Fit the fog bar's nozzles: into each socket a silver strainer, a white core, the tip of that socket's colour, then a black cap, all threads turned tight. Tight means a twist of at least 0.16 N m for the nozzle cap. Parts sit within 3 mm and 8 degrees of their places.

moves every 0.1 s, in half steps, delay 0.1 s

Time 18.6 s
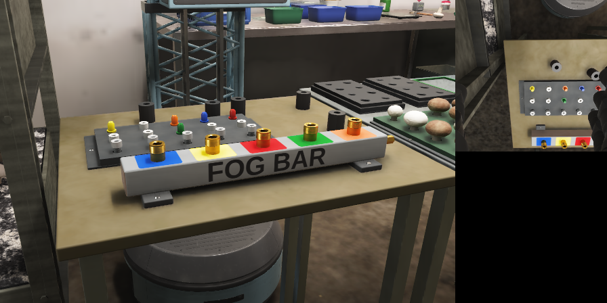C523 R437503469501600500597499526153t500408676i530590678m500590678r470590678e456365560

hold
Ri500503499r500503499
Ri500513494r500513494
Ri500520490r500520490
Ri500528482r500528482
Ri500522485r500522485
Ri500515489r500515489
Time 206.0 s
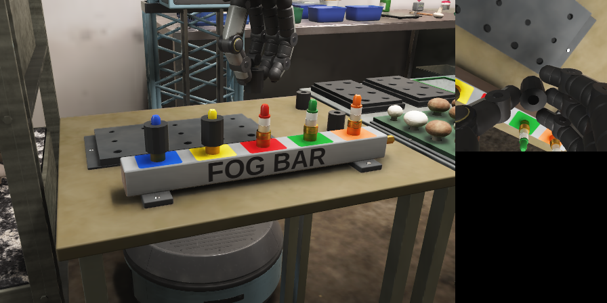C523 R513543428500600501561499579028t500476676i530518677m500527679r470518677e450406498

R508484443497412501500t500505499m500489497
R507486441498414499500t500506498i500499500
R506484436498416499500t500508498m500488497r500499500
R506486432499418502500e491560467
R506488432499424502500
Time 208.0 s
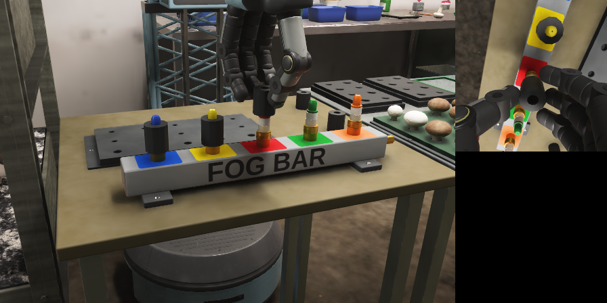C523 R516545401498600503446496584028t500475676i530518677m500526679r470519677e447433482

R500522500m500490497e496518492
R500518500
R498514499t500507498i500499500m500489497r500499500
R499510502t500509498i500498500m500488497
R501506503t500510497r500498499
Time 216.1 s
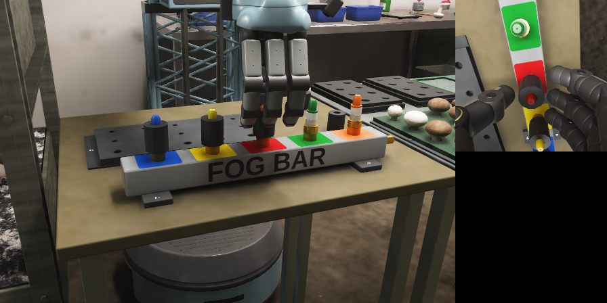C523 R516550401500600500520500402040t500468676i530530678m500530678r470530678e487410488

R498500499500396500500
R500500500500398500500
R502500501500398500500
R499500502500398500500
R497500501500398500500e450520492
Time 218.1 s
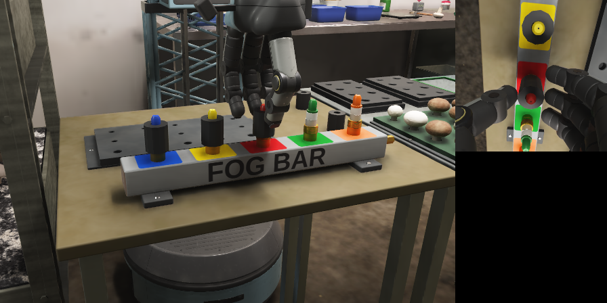C523 R515552401500600500463500593032t500472676i530525678m500527678r470525678e444437482

R501500503500504500500t500504499i500498500m500498500
R502500501500526500500t500513495i500495498m500494498r500495498
R502502501500552500500t500522492i500492497m500491497r500491497
R501502503500576500500t500521492i500492497m500490497r500492497e546450508
R500500504501590498500t500519493i500493498m500488497r500493498e568430512
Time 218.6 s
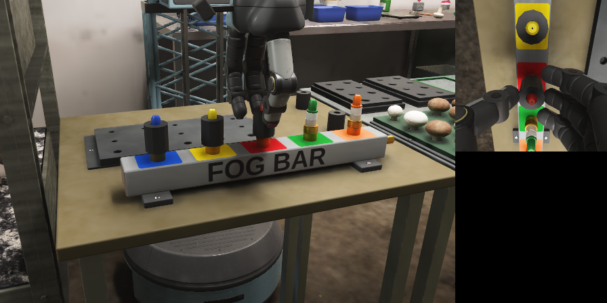C523 R515552401500600500478500598027t500475675i530518677m500525678r470518677e445435482

R500500504501598498500t500517494i500497499r500497499
R500500504501600498500t500515495i500499500m500488497r500499500
R500502504500600500500t500513496i500502501m500489497r500502501
R502502505500600500500t500510497i500503501m500491498r500503501
R503502503500600500500t500509497i500503501m500492498r500504501
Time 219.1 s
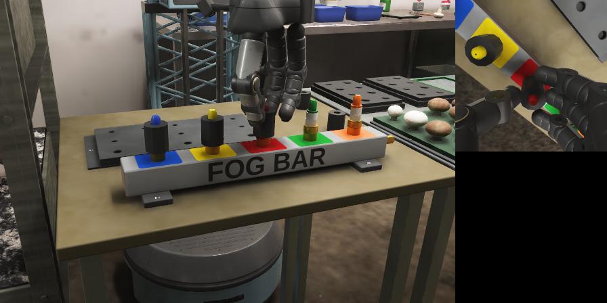C523 R515552401500600500557500582027t500477675i530513675m500526678r470513675e459423484

R503502503501600498500t500508498i500503501e537478505
R503502503501600498500t500507498
R503502503501600498500
R504502501502602501500
R504502501502604501500
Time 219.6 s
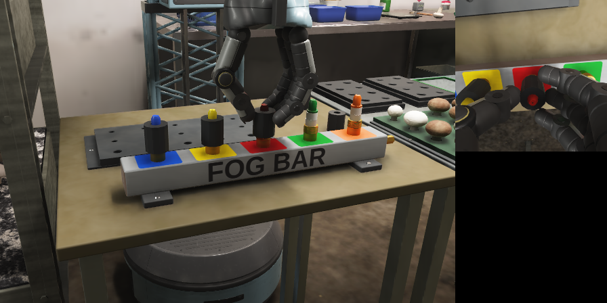C523 R515551401500600500599500510027t500476675i530517676m500526678r470516676e468417486

R504502500500604500500
R504502500500604500500e542486507
R503502499500604500500
R503504499500604500500t500509497m500491498
R503502499500604500500
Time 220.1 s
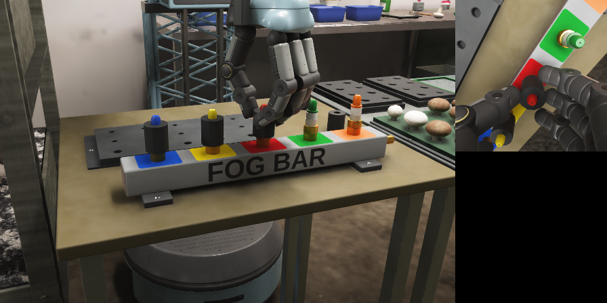C523 R516551401500600500570500428028t500476675i530517676m500526678r470516676e480413487

R503502499500604500500
R501502498500604500500t500508498
R501502498500606500500
R501504498500608500500
R499504497500608500500e545498506
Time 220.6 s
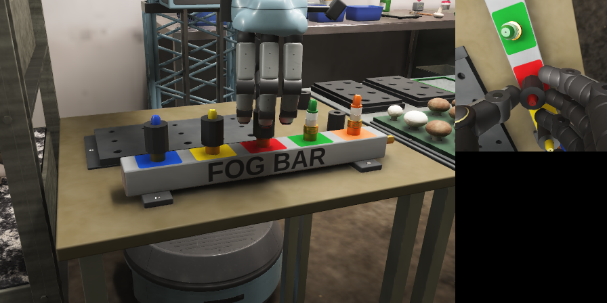C523 R516551401500600500487500401027t500476675i530517676m500526678r470516676e492410489

R498504499500608500500
R498504499499610502500t500507498
R498504499499610502500
R498504499499610502500m500492498
R496504500500608500500
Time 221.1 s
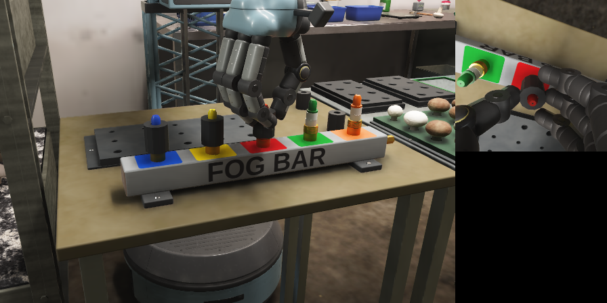C523 R517551401500600500412500452027t500476675i530517676m500526678r470516676e504410491

R496504500500608500500t500506498e543508505
R496504500500606500500
R496504500501606503500
R497504501501604503500
R497504501501604503500t500509497
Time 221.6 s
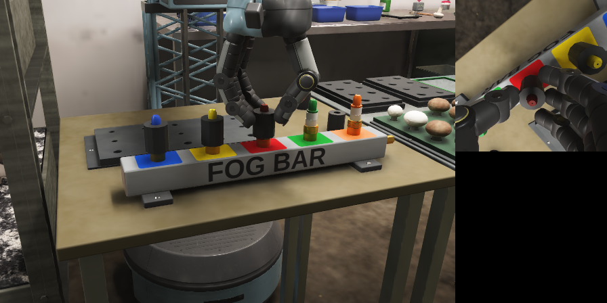C523 R517551400500600500409501542028t500475676i530517676m500525678r470516676e516411492

R497504503500604500500m500492497
R497504503500604500500t500510497i500499500
R497504503499596502500r500499500e538514506
R497504503501582503500m500491498
R497504503502558501500t500505499m500495499e538518506
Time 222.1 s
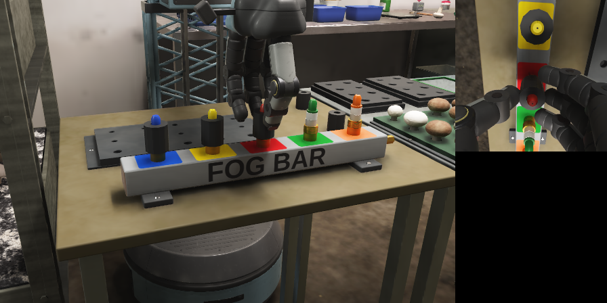C523 R517551400500600500474501597027t500475675i530516676m500526678r470516676e527415494

R497502503502530501500t500499500i500501500m500499500r500501500
Rm500501500e524510505
Rt500499500i500502500r500502500
Rt500499500i500502500m500501500r500502500
Ri500503500m500502500r500502500
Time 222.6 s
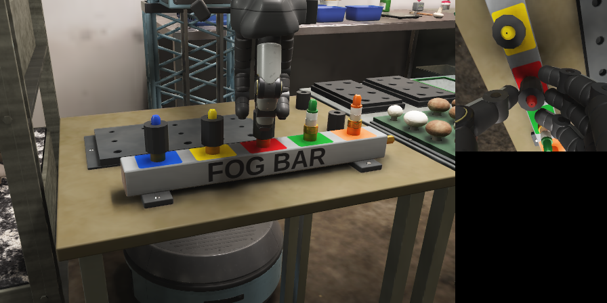C523 R517551400500600500500500600030t500473676i530517676m500527678r470517676e533418495

Rt500495500i500506501m500505500r500506501
Rt500494500i500510501r500510501
Rt500493500i500509501m500503500r500510501
Rt500498500i500507501m500500499r500508501
R500500500500494500500m500499500
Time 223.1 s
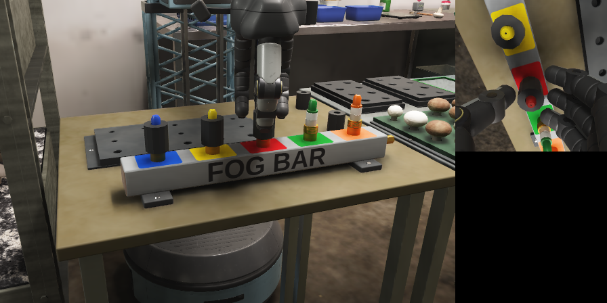C523 R517551400500600500500500600040t500468676i530526677m500531678r470526677e533418495

R500498500500472500500
R500498500500446500500i500501500
R500496500500422500500i500501500
R502498501501408498500
R500498500501400498500
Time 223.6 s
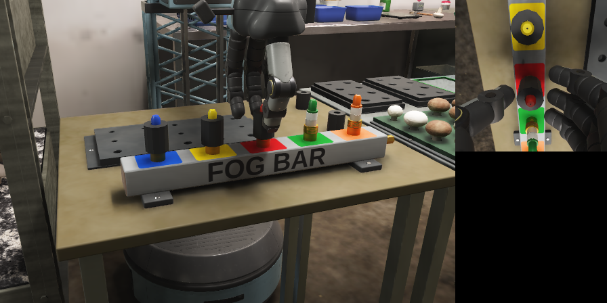C523 R517551400499600500468500595040t500467676i530529678m500530678r470529678e530416494

R500498500501398498500
R500498500501396498500
R500500500500396500500
R500500500500396500500
R500498500501394498500
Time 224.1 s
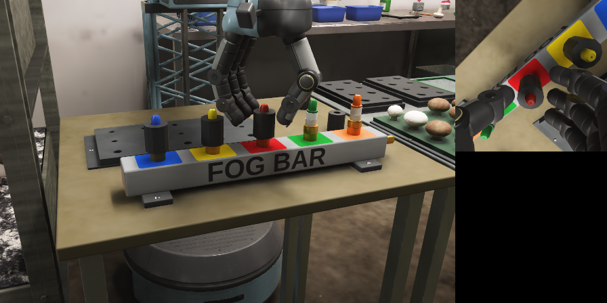C523 R517551400499600500406499534040t500467676i530530678m500530678r470530678e519412493

R500498500501394498500
R499500502501394498500
R501500503501394498500
R500500500500394500500
R498500499500394500500
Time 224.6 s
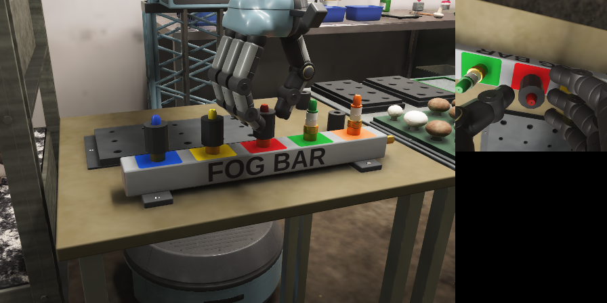C523 R517551401500600500416500445040t500467676i530530678m500530678r470530678e507410491

R500500500500394500500
R500498500501394498500
R500498500501394498500
R500500500500394500500
R499500502500394500500e445508493
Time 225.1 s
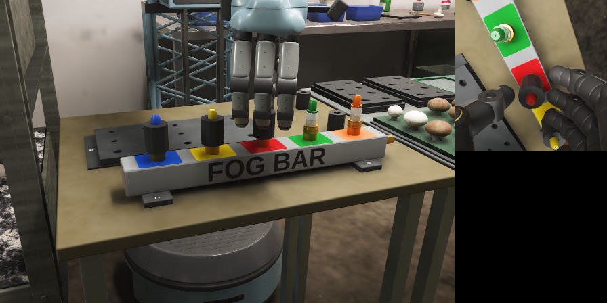C523 R516551401500600500494500400040t500467676i530530678m500530678r470530678e495409489

R500500500500396500500
R498500499500396500500
R500500500500394500500
R501500503500394500500
R500498500500396500500
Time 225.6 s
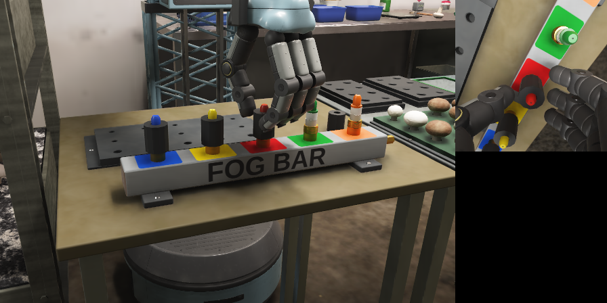C523 R516551401500600500576500435040t500467676i530530678m500530678r470530678e483412488

R500498500500398500500
R500500500500398500500
R499500502500398500500
R498500499500400500500
R500500500500400500500e454524492
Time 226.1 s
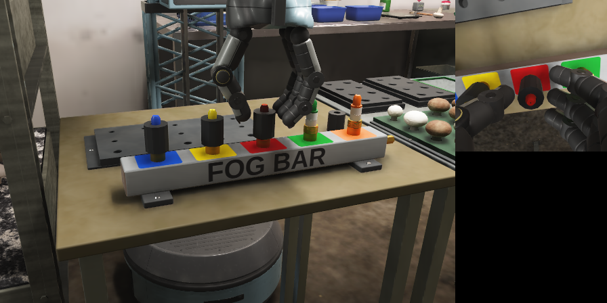C523 R516551401500600500598500520040t500467676i530530678m500530678r470530678e471415486

R500500500499400502500
R500500500499400502500
R500502500500402500500
R500504500500402500500
R498504499500404500500e458530493
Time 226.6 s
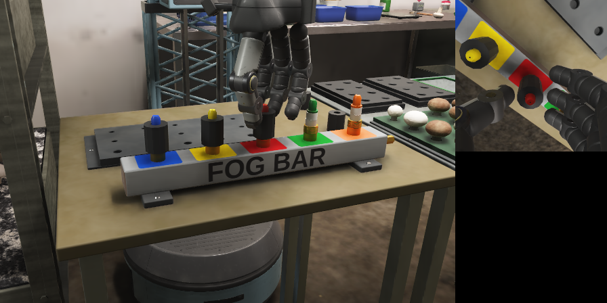C523 R516552401500600500547500588040t500467676i530530678m500530678r470530678e461421484

R500502500499408502500t500502500i500498500m500498500r500498500
R500500500499420502500t500505500i500495500m500495500r500496500
R500500500500436500500
R499500502500464500500t500505500i500495500m500495500r500496500
Rt500505500i500495500m500495500r500496500
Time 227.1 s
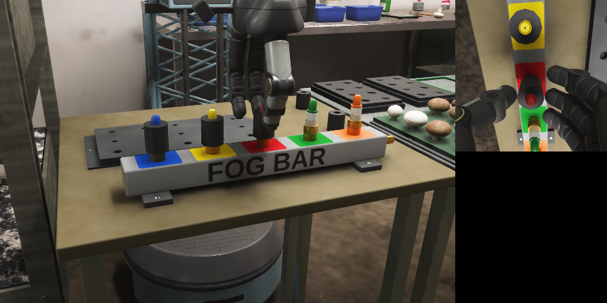C523 R515552401500600500475500597033t500471676i530526678m500527678r470527678e453427483

Rt500499500r500496500
R502500501500510500500t500506498i500498499m500497499r500499499
R500500500500532500500t500515494i500495498m500493497r500495498
R502500501501556498500t500524491i500491497m500489496r500492497e514488503
R501500503501578498500t500523491m500488496r500491497
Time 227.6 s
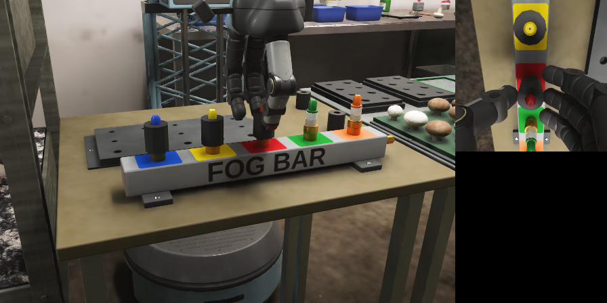C523 R515552401500600500478500598029t500473676i530521677m500525678r470522677e454427483

R500500504501592498500t500522492i500493498m500485496r500493498
R500500504500598500500t500520493
R502500505500598500500t500517494i500499500m500485496r500499501
R502500505500600500500t500515495i500501501m500486496r500501501e537476505
R502500505501602498500t500513496i500503501m500488497r500503502
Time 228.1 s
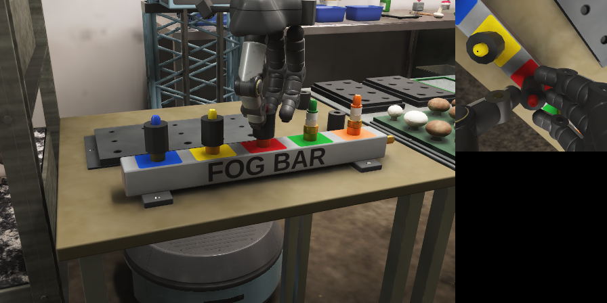C523 R515552401500600500551500586027t500476675i530512675m500526678r470513674e461421484

R503500503501602498500t500511496i500503501m500489497r500503501
R503502503500602500500t500509497i500504501m500490498r500504501
R506502502502604501500t500507498r500504501
R504502501500604500500i500503501m500490497
R504502501500604500500t500508497m500490497
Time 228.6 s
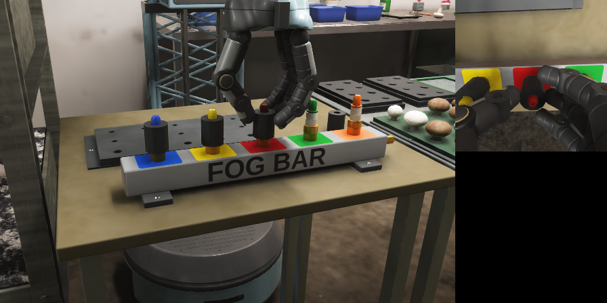C523 R515552401500600500599500514028t500475675i530516676m500526679r470517676e471416486

R502502501500602500500t500509497i500501500
R503502499500602500500t500511497i500499500m500489497r500499500
R503502499500604500500t500512497i500498500m500488497r500498500e540490506
R503502499500606500500t500512496
R501502498500608500500
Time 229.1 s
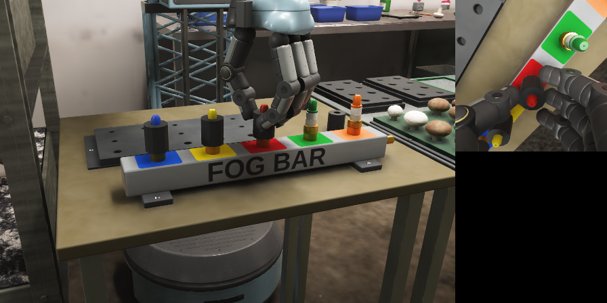C523 R516552401500600500573500432027t500475676i530517676m500526678r470518677e483412487

R501502498500608500500t500510497m500490498
R501502498500608500500m500488497
R501502498500608500500t500516494i500497498m500484495r500497498
R501504498500608500500t500521491i500494497m500482494r500494497
R499504497500608500500
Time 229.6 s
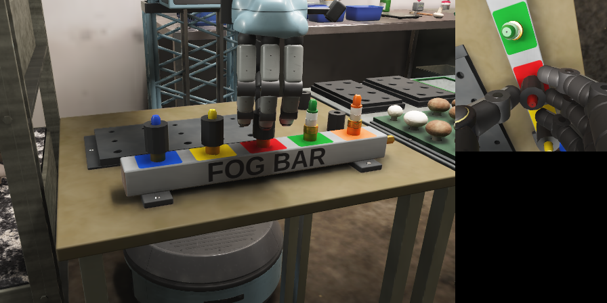C523 R516552401500600500489500401027t500476675i530515676m500526679r470517676e495410489

R497502497500608500500t500521492i500496499m500480494r500496499
R497502497499608502500
R496502499499608502500
R496504499500608500500
R494504498500608500500
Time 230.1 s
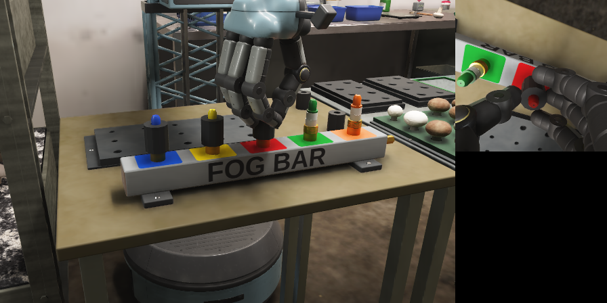C523 R517552401500600500414500450026t500478675i530510674m500527679r470511674e508410491

R494504500500608500500e541510504
R493504502502606501500
R493504502502604501500
R493504502500604500500
R494504504499604502500
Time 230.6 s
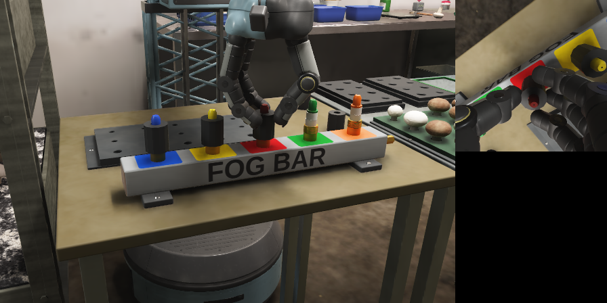C523 R517551400500600500408500538026t500477675i530510674m500527679r470511674e519413492

R494504504500606500500
R492504504502606501500
R490502503500602500500t500514495m500485495
R490502503499588502500t500504499m500495499
R486502503501570503500t500499500m500501500
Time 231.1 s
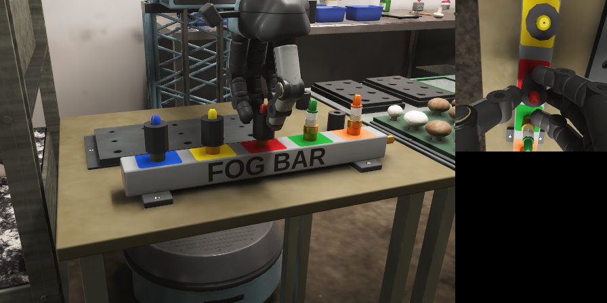C523 R519551400501600500471500596025t500478675i530510674m500526679r470511674e531417494

R486502503502542501500t500499500i500502500m500502500r500501500
Rt500500499i500503500m500502500r500502500
R497502503500504500500m500502500
Rt500498499i500504500m500504500r500504500
Rt500494500i500512503m500506500r500512502
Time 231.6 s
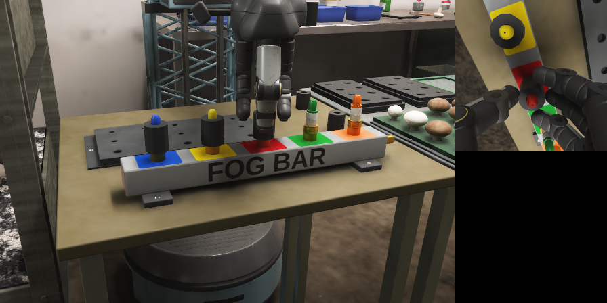C523 R517552400500600500503500600032t500474676i530511674m500528679r470512674e534419495

Rt500491500i500516503r500515503
Rt500492500i500515503m500502499r500514503
Rt500499500i500508502m500497499r500507502
R498498499500486500500t500501500i500505501m500497499r500504501
R498496499500464500500r500502501
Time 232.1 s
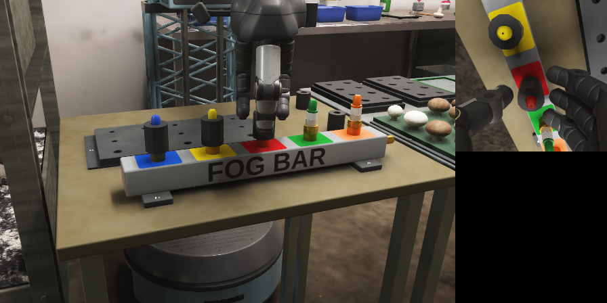C523 R517552400500600500503500600044t500466676i530527677m500533678r470528677e534419495

R500496500500436500500
R502496501500414500500m500499500
R502496501500402500500
R499498502500400500500
R499502502501400498500
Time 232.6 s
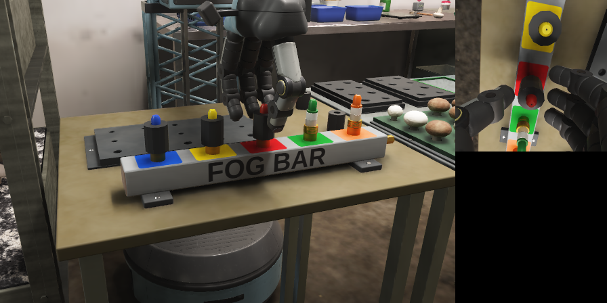C523 R517551400500600500449500586040t500467676i530530678m500530678r470530678e528415494

R500504500501398498500
R498502499500404500500t500502500i500498500m500498500r500497500e450488490
R500502500500420500500t500506500i500495500m500494500r500494500
R500500500500444500500t500509500i500491500m500491500r500490500
R500500500500472500500t500511500i500489500m500489500r500489500
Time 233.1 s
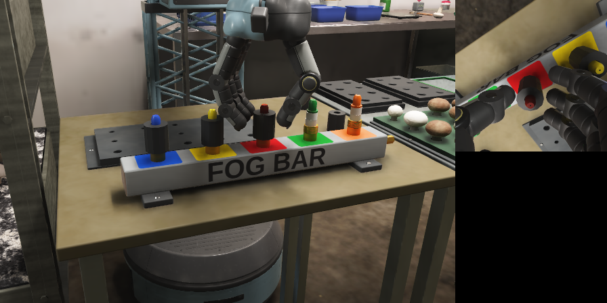C523 R516552400500600500402500520036t500469676i530528678m500528678r470527678e517412492

Rt500499500i500490500m500494500r500495500
Ri500496501m500501500r500495500
R499500502t500504499i500501500m500496499r500499500
R502500501501500498500t500515496i500498499m500492498r500494498
R502500501501508498500t500524492i500492496m500488496r500491496
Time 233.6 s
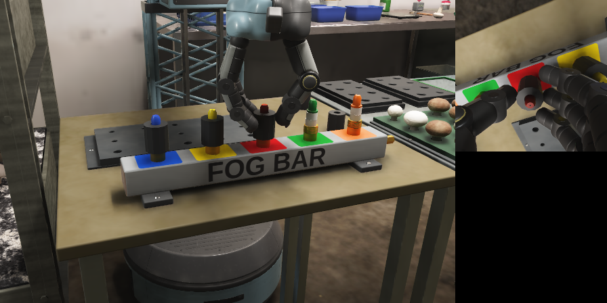C523 R516552400499600500400499508031t500471676i530518678m500524679r470518678e515411492

R500500500500530500500t500526490i500490496m500484495r500489496
R497500501500556500500m500483494
R496500500500582500500i500495499m500480494
R492498499499600502500t500521491m500479493
R491498497499606502500i500499500
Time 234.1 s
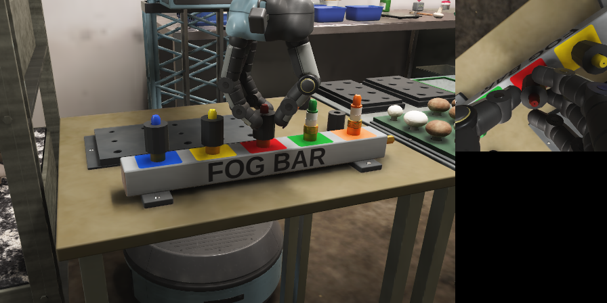C523 R518552401500600500408500540026t500478675i530509674m500527679r470507674e520413493

R490498498499606502500
R484498496499606502500m500479493
R482498498499604502500t500514495i500502501m500485496
R485500501499588502500t500504499i500501501m500495499
R486500503499568502500t500500499m500501500
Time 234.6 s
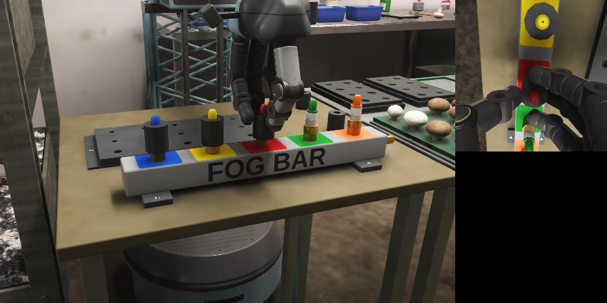C523 R519552400500600500472500596025t500478675i530506673m500526679r470506674e531417494

R488500504500540500500t500500499i500502500r500501500
Rt500501499i500502500m500501500r500502500
Rt500502499i500502500m500501500
Rt500500499i500504500m500504499r500504500
Rt500495499i500512502m500506499r500512502
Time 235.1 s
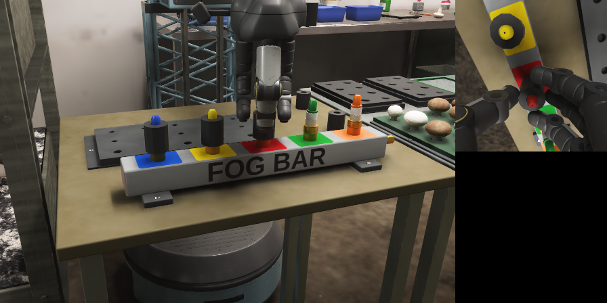C523 R517552400501600500503500600031t500474676i530508674m500528679r470508674e534419495

Rt500490500i500519503m500507499r500520503
R499500502t500489500i500518503m500504499r500518503
R498500499t500493501i500513503m500501500r500513503
Rt500499501i500507502m500498500
R498492499t500502501i500504501m500497500
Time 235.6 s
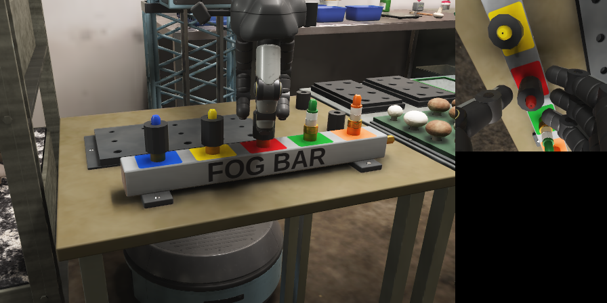C523 R517552400500600500503500600047t500464675i530527677m500534678r470527677e535419495

R500478500t500503500r500502500
R504462512500494500500
R509448529500480500500
R519454554500458500500
R530478581500432500500
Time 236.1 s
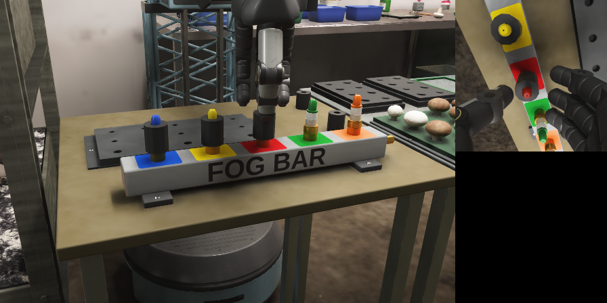C523 R517545402500600500498500600042t500466676i530531678m500531678r470531678e534413498

R534502598502410501500
R534510600502400501500e471436545
R532510593502396501500
R532512588500392500500
R530514586500390500500
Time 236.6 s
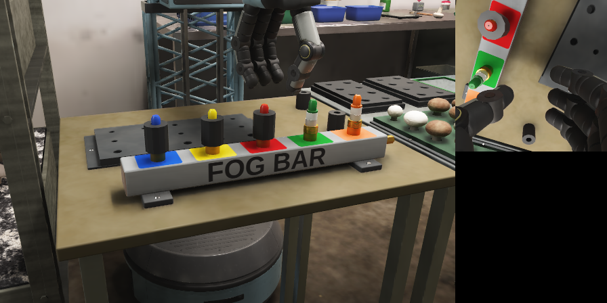C523 R525544425500600500430500572042t500466676i530531678m500531678r470531678e529397510

R529512583503390499500
R526512580503390499500
R527514578503390499500
R526516580502390501500
R528514581500390500500
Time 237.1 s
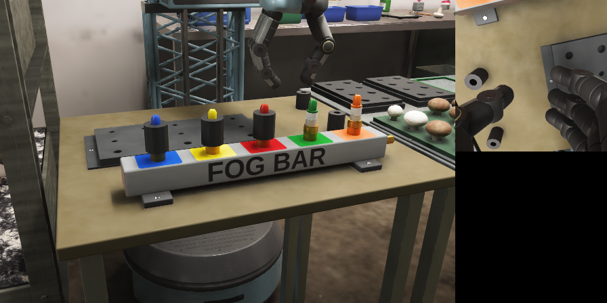C523 R532548445500600500401500483042t500466676i530531678m500531678r470531678e520388517

R527516582501390498500
R529516583501392498500
R530520588502392501500e473490505
R532522593502392501500e479492505
R531524596503396499500
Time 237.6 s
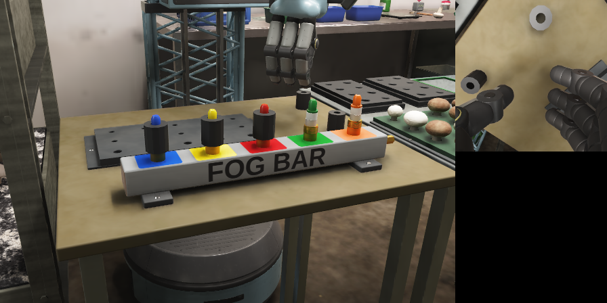C523 R539553466500600499457499410042t500466676i530531678m500531678r470531678e513383520

R531524596503408499500
R527524582501428498500
R521522559500454500500
R511516534500476500500
R503508514502490501500
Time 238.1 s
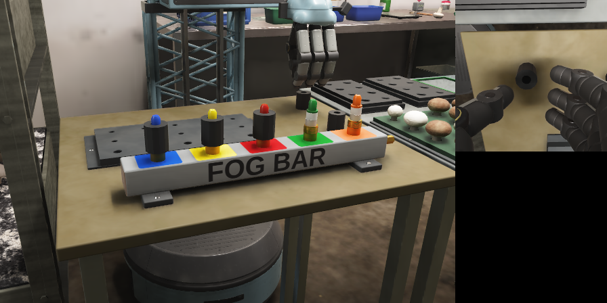C523 R546559488500600499528499404042t500466676i530531678m500531678r470531678e515383522

hold
hold
hold
R501512496
R501524496501502498500
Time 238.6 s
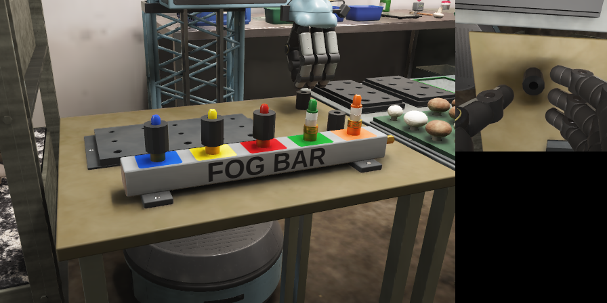C523 R547560489500600500532500405042t500466676i530531678m500531678r470531678e516383521

R501534496
R501536498
R501530498
R500524500t500502500i500498500m500498500r500498500
R500514500t500505500i500495500m500495500r500495500
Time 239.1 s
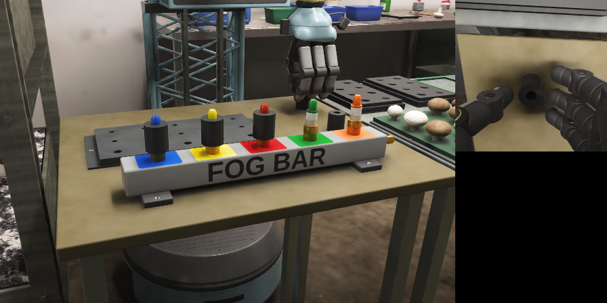C523 R547567489500600500531500405042t500466676i530531678m500531678r470531678e519388516

Rm500495500
Rt500505500i500495500m500495500r500495500
Rt500505500i500495500m500495500r500495500
Rt500505500i500495500m500495500r500495500
Rt500501500i500500499m500499500r500499500
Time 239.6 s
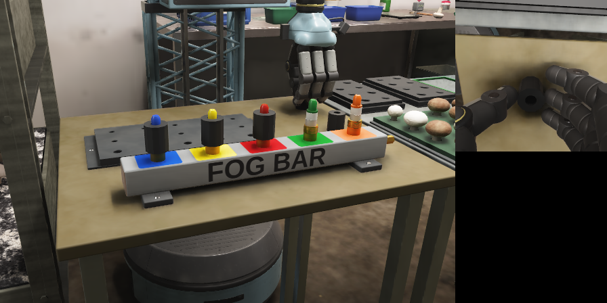C523 R547569489500600500531500405031t500472676i530525678m500526678r470525678e520390515

Rt500508497i500497499m500495498r500497499
R500496500t500516494i500494498m500491497r500493498
R498490499t500520492i500491497m500488496r500491496
R497478490500492500500t500517493r500493497
R496464477500478500500t500514495i500494499m500482495r500495498
